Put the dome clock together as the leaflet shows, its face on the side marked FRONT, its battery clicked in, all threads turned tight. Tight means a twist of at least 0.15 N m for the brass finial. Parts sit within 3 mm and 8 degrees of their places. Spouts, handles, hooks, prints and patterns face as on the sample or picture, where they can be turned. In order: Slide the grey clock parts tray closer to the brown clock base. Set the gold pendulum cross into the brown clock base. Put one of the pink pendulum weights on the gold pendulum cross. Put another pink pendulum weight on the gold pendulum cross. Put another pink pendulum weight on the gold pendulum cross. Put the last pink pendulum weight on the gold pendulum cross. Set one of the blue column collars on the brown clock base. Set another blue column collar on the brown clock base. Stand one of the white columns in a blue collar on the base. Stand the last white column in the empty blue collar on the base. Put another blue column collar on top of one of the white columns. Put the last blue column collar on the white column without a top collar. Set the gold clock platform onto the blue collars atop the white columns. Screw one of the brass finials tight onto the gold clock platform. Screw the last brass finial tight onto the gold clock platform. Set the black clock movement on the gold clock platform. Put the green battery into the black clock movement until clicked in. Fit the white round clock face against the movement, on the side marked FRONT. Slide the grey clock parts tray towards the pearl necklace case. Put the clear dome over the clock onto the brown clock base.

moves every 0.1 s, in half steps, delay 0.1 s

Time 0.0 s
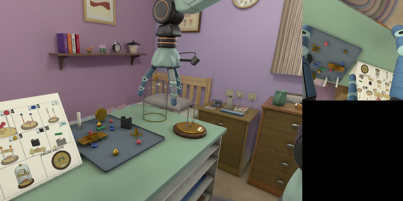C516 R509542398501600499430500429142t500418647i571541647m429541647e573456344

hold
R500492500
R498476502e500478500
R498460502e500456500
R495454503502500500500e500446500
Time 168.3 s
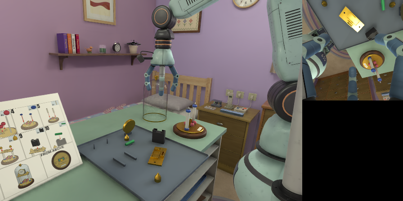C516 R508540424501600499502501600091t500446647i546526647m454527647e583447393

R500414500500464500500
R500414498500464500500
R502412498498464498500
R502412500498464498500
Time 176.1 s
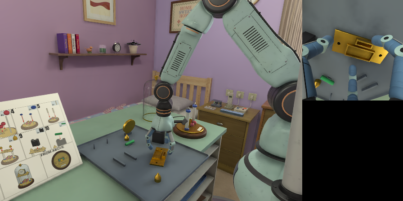C516 R513606426503600506455507411078t500453646i541524646m459524647e549466408

hold
hold
R500512500
R500522502500500498500
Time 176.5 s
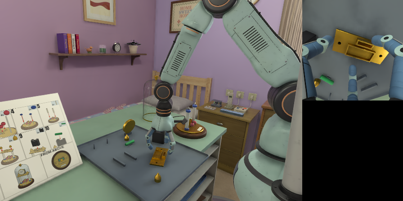C516 R513606426503600506456507410078t500453646i541524646m459524647e549466408

R500526502
R500524502
R502514502
R502504500
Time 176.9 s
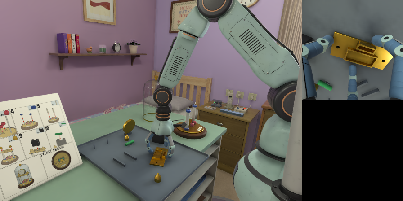C516 R513611427504600506456507410078t500453646i541524646m459524647e546469410

hold
Rt500506500i495497500m505497500
Rt500512500i490494500m510494500
Rt500512500i490494500m510494500
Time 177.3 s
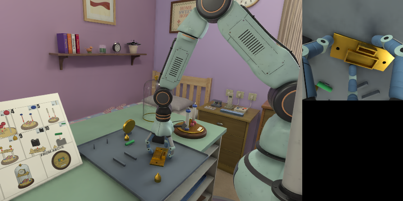C516 R513611427504600506456507410077t500454646i540523646m460524647e546469410

Rt500502500i497498500m503498500
Rt500503499i494497498m506496498
Rt500503499i493496498m508496498
Rt500508498i490495497m511494497
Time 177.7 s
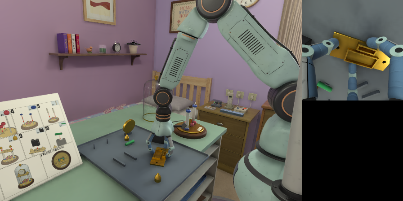C516 R513611427504600506456507410059t500463646i533519646m467519647e546469410

Rt500507499i489495498m511495498
Rt500506499i488495497m512495497
Rt500505499i487495497m513495497
Rt500495502i498502501m502502501
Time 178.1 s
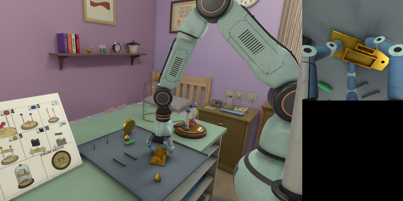C516 R513611427504600506456507410050t500471645i531515646m468515646e546469410

Rm503503501
Ri497504501m503504501
Ri496503500m504503500
Rt500499500i495502499m505503499
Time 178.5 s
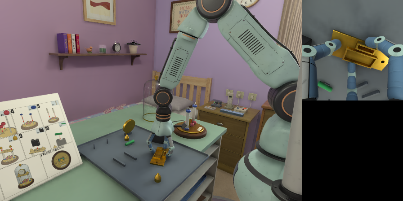C516 R513611427504600506456507410054t500467646i532517647m468516647e546469410

hold
Ri494500499m506501499
hold
Ri493499499m507500499
Rt500501500i495498499m505499499
Rt500505499i492496498m508495498
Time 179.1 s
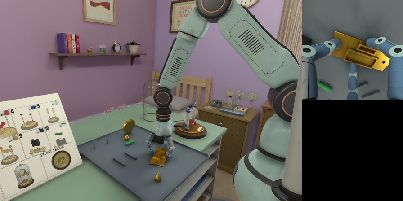C516 R513611427504600506456507410056t500466646i532519647m468519647e546469410

Rt500509498i487493496m513492496
Rt500510497i484491495m516491495
hold
Rt500494502i496501500m504502500
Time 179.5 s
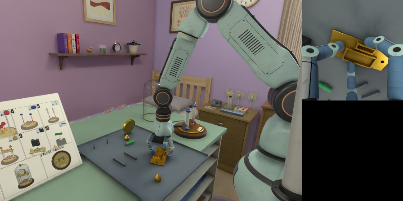C516 R513611427504600506456507410046t500476644i531514646m469513646e546469410

R500498500m504502500
R500490500i495502500m505503500
R500484500i493502500m507502500
R500482500i492501499m508502499
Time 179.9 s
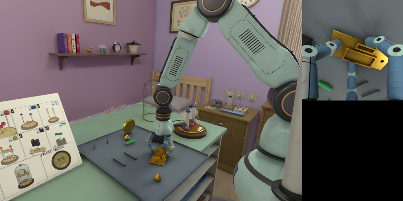C516 R513610427504600506456507410053t500469647i532516647m468516647e547468409

R500484500i493501499m506501499
Rt500504499i492497497m508497497
Rt500507498i488494496m512494496
R498498500t500507498i487493496m513494496
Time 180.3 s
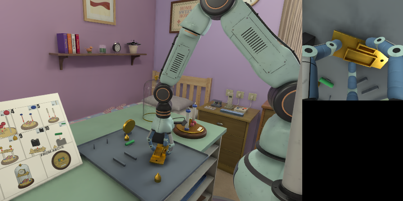C516 R513608427504600506456507410050t500472646i531516647m468516647e548467409

Ri488495497m512496497
R502494500t500499500i491498498m509498498
R504480499t500497501i492500498m508500498
R509460498500502500500t500496501i494500499m507501499
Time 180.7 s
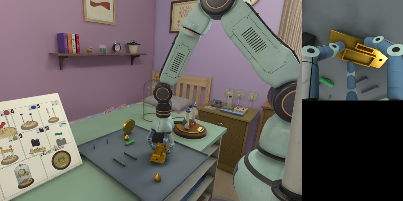C516 R513606427504600506456507410047t500474645i531514647m468514647e549466408

R516438499500504502500i494501499m506501499
R523422507498506502500
R531416519498506500500i493499498m507499498
R537416536498506500500t500502500i491498498m509498498
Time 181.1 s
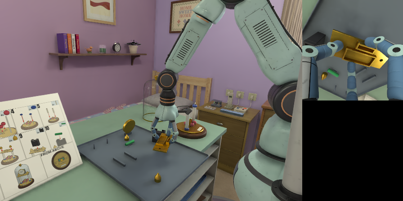C516 R518590428503600505453506412050t500472646i532516647m468515647e563456404

R542428554498508502500t500503499i490497497m510497497
R544442566498508502500i489496497m511497497
R543456576498506500500t500501500i490497498m509498498
R544466585500506500500t500499500i491498498
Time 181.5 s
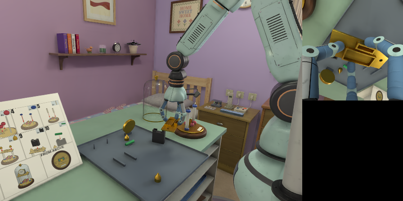C516 R526578440502600504449504414047t500474645i532515647m469514647e573451404

R543470589500508500500i492499498m508499498
R543470589500508500500t500498501i493500499m507500499
R543470587500506500500
R541470586500506500500i492499498m508499498
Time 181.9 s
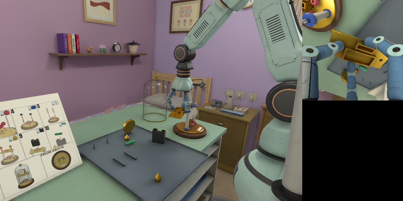C516 R536571459502600502444503417049t500473645i532515647m468515647e579451408

R543470589500508500500i493499498m507499498
R543472589500506500500t500499500i494499498m506500498
R543472589498506500500m506500499
R542474584500508500500
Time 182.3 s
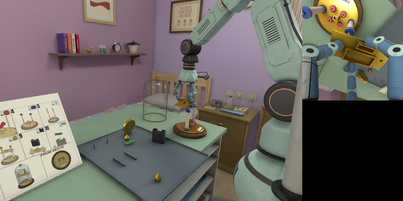C516 R545565478501600501440502420050t500472646i532516647m468515647e582452414

R541482580500506500500t500501499i491498498m509498498
R533494566500504500500t500504499i489496497m511497497
R521508545500504500500i488496497m512496497
R511512525500504500500t500503499m512496497
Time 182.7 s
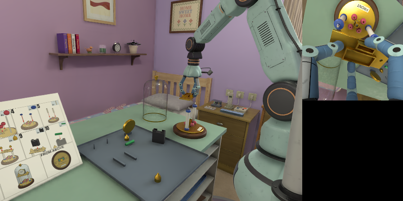C516 R553563494501600500437500423048t500474645i531515647m469515647e583456423

R504508509t500501500i490498498m511498498
Rt500498500i492499498m509500498
Rt500497501i493500499m507501499
R500498500t500496501i494500499m506501499
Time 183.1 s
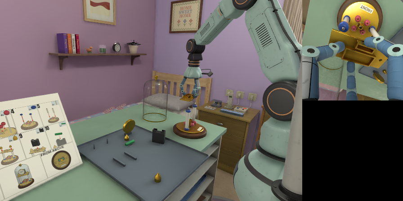C516 R554564496501600500436500423047t500475645i532514647m469514647e583457426

R503502496i494501499m505501499
R512514490498498502500t500498501
R520526484t500500501i493499498m507500498
R520532484495498503500t500502500i491497498m510498498
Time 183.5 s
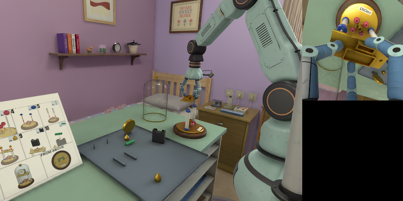C516 R556566495500600499436499423050t500471646i531516647m468515647e583457426

R515534487t500503499
R507530493t500501499i492498498m509498498
R502522498t500499500i493499499m507499499
Rt500497501i494500499m506500499
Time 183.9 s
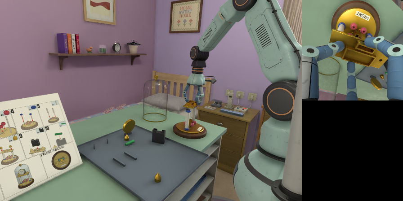C516 R559573492499600498437497423048t500474645i532515647m469514647e584458428

Rm505501499
Ri495500499
R500500500t500497501i497500500m502501500
R498502500i497501500
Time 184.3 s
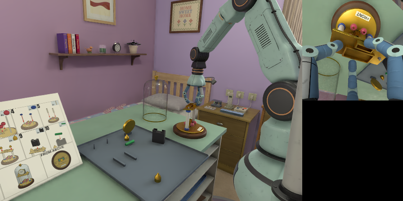C516 R559574492499600497437497422046t500471646i529515647m473516646e583458428

R498504500
R500512500t500499500i496501499
R500512500
Ri495501499
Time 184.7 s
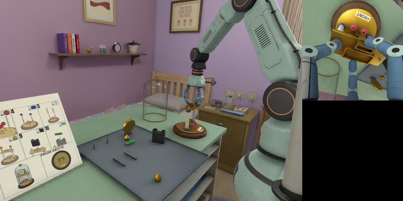C516 R559575492499600497437497422048t500469647i530515647m472516646e583459429

R500500502
Ri494501500
hold
hold
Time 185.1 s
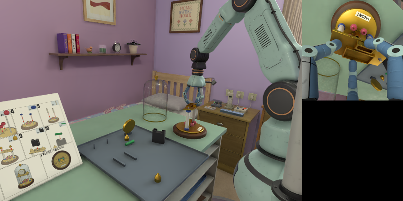C516 R559575492499600497437497422049t500469647i529516647m472516647e583459429

Ri494500499
Ri493500499
R498500500t500497500i496502499m498501501
R498494500m497501500
R498492502i497502498
Rm499501500
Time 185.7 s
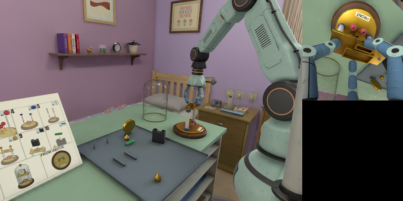C516 R559574492499600497437497422051t500466647i529517647m471517647e583458428

Ri497502499
hold
Ri498501500
hold
Rt500497500i501503500m497501500
R500502500t500491500i507506500m493504500
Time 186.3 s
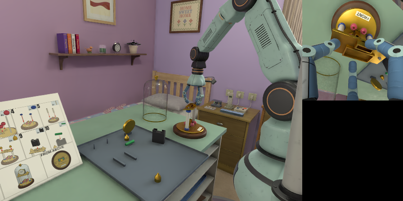C516 R559574492499600497437497422053t500466647i529518646m470518647e583458428

R500504500t500492500i508506500
Ri507505500
Ri504500500
hold
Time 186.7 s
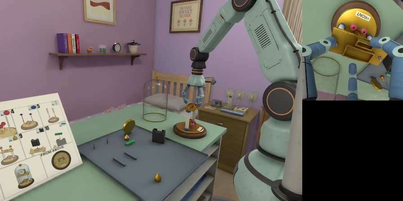C516 R559574492499600497437497422069t500457647i537524646m464521647e583458428

Ri500498500
hold
R500486500
R498470498t500504500i497498500m503498500
R493462484t500512500i490494500m511494500
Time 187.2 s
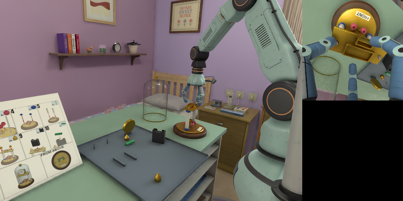C516 R559572492499600497437497423070t500457647i537522646m463521647e584458428

R486464469t500512500i490494500m511494500
R473478443500498500500t500508500i490494500m510494500
R461498421t500505500i496497500
R457514410500498500500t500501500i499499500m501499500
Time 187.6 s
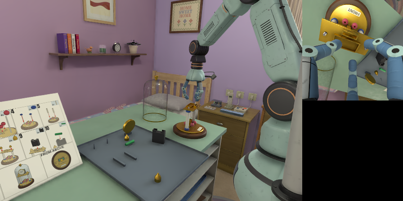C516 R554566483499600498437498422045t500469647i527516647m474515647e584454420

R454522405t500505499i496498499m505497498
R454526405500498500500t500501500i498499500m500500499
R454528407t500501500
R454530407500498502500
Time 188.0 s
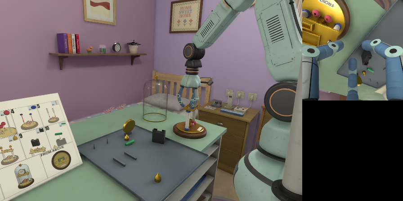C516 R543572460500600499439499421039t500472647i524514646m477514646e582450409

R454530405
R455530403
R454530405498498500500
R454530405
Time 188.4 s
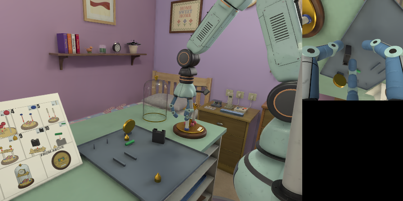C516 R534578441500600499439499421040t500472647i524514646m476514646e580450405

R454530405500498502500
R454530405500498502500
R454530405
R454530407498498502500
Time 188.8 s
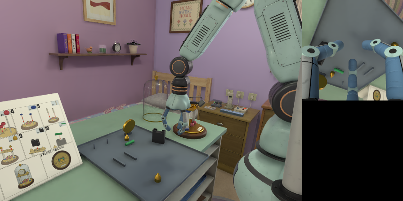C516 R523585418500600500440500420040t500472647i524514646m475514646e571451399

R452532404
R454534407498498500500
R454536407
R456542415500498500500
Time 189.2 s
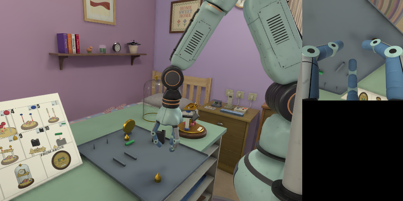C516 R514591400500600500442500419040t500472647i524514646m475514646e563454395

R460548424500498502500
R472546447
R484538470
R495524487
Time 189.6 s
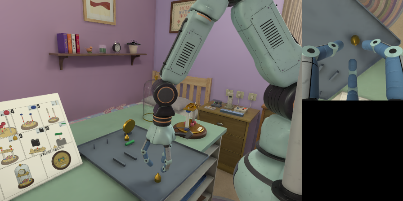C516 R507601386500600501442501418040t500472647i524514646m475514646e551461389

hold
hold
hold
R500518502498498498500
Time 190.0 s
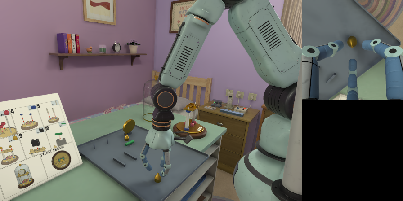C516 R507603385500600500442500418040t500472647i524514646m475514646e548462388

R500536500
R500542500
R500538500
R500522500
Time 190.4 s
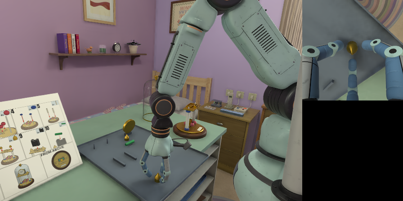C516 R507610385501600499443500418040t500472647i524514646m475514646e543466388

hold
hold
Rt500505500i496498500m503498500
hold
Rt500505500i496498500m503498501
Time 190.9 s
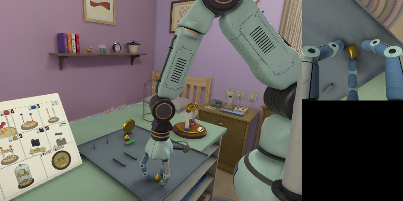C516 R507612385501600499443500418037t500475647i523513647m477513646e541468388

Rt500505500i496497500m503498500
Rt500505500i496497500m504498500
Rt500505500i496497500m504498500
Rt500505500i496498500m504498500
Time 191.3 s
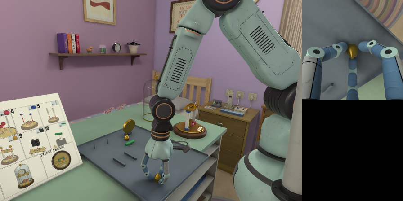C516 R507612385501600499443500418026t500481647i518510647m480511646e541468388

R500502500t500505500i496498500m504498500
Rt500501500i495498500m504498500
R500500500t500503498i496498498m504498498
Rt500508496i491494495m509494495
Rt500513494i486492491m515491492
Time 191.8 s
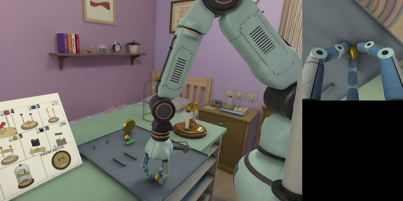C516 R507612385501600499443500418021t500483647i516509647m483510647e541468388

Rt500512494i485492491m515491492
Rm514492492
Ri487493493
hold
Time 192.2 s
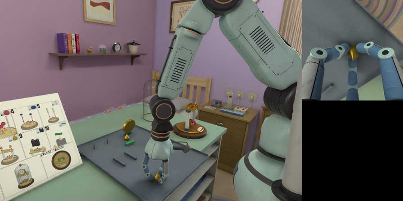C516 R507612385501600499443500418017t500485646i514508646m484509646e541468388

hold
R500484500
R501466504
R510448520500502500500
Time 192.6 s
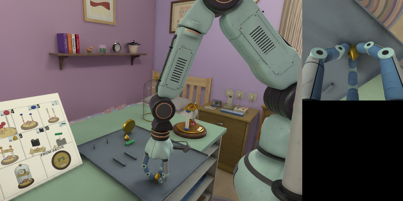C516 R507611385501600499443500418018t500485646i515508646m484510646e542467388

R520438541
R530440561500502500500
R537448577
R539456586500502500500
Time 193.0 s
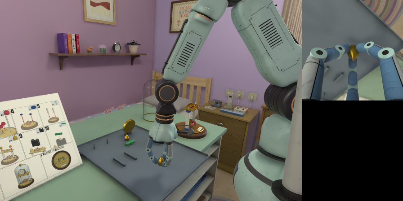C516 R511598393500600499442499419018t500485646i515508646m484510646e553459392

R539462588500504498500
R541466590
R542468592502502498500
R544470593
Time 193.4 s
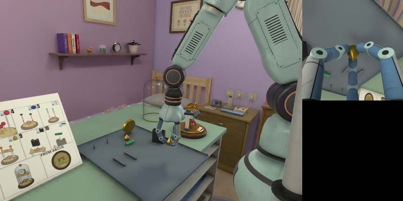C516 R520589412500600498440499420018t500485646i515508646m484510646e566454399

R544470593502502500500
R542472592502504500500
R542472592
R542470594502502498500
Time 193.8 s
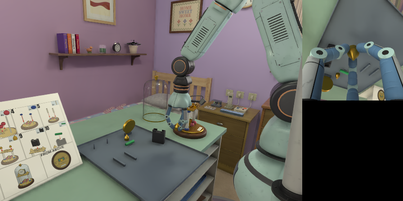C516 R529583432500600499439499421018t500485646i515508646m484510646e575451404

R542470594502502498500
R542470592502502498500
R542472592502502498500
R542472594502504498500
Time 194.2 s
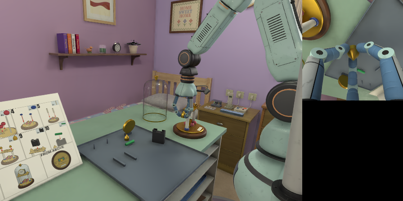C516 R540575455499600499437499422017t500485646i515508646m484510646e581451409

R542472592
R542470592
R540470592502502498500
R542472592502504498500
